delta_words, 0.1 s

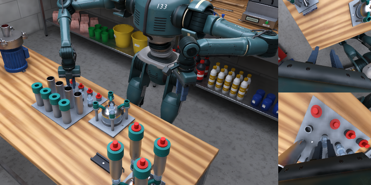R -338 885 1185, 0 100 0, 99 0 13, 16. L 190 643 831, 0 100 0, -27 0 96, 38. Base. Camera 949, 2 61 79, 100 -4 0

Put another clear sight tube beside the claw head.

R up 14 close 16
